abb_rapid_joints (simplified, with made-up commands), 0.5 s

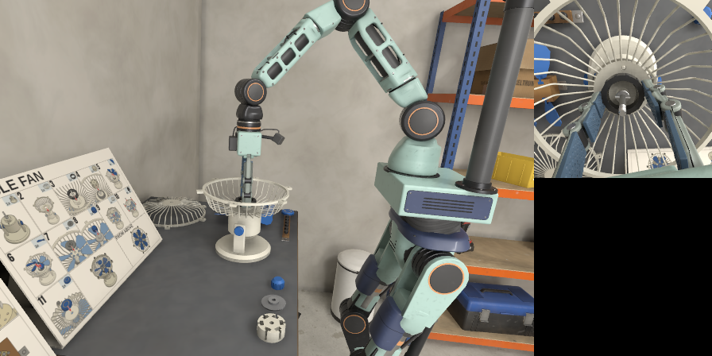R joints 13 36 31 108 -25 44 -162, 489 90 162, -1 0 -100, -23 97 1, 57. Torso joints 427. Base. Camera 369 941 449, 7 -96 -26, -99 -10 7
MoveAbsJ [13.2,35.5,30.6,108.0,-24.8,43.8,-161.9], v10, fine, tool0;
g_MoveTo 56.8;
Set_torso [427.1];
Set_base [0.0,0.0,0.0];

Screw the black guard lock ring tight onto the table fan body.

MoveAbsJ [10.3,35.1,26.7,108.2,-22.1,42.3,-149.1], v40, fine, tool0;
g_MoveTo 47.0;
Set_base [-0.1,0.1,0.0];
